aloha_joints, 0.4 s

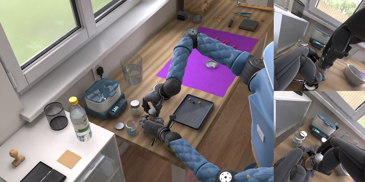R joints 124 58 -112 121 61 -95 114, 555 -344 824, 1 0 -100, 62 -78 1, 34, tips 17 19 123, 25 68 125, 6 70 125, -14 43 56. L joints 84 -15 -92 56 55 -12 91, 555 -340 779, -30 -85 -44, -94 33 -1, 43, tips 15 -16 123, 26 -75 124, 6 -76 124, -14 -43 57. Torso joints 175. Camera 735 634 1847, -9 -74 -66, -97 21 -10
[1.463, -0.263, -1.614, 0.975, 0.958, -0.208, 1.581, 0.45, 0.015, -0.016, 0.123, 0.026, -0.075, 0.124, 0.006, -0.076, 0.124, -0.014, -0.043, 0.057, 2.165, 1.021, -1.959, 2.119, 1.061, -1.656, 1.988, 0.35, 0.017, 0.019, 0.123, 0.025, 0.068, 0.125, 0.006, 0.070, 0.125, -0.014, 0.043, 0.056, 0.175]

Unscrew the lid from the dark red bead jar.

[1.489, -0.260, -1.657, 0.974, 1.022, -0.181, 1.564, 0.30, 0.022, -0.072, 0.097, 0.025, -0.048, 0.116, 0.006, -0.049, 0.114, -0.013, -0.043, 0.057, 2.157, 0.991, -1.941, 2.100, 1.103, -1.715, 2.069, 0.42, 0.017, 0.015, 0.123, 0.026, 0.072, 0.125, 0.006, 0.073, 0.126, -0.013, 0.043, 0.056, 0.175]
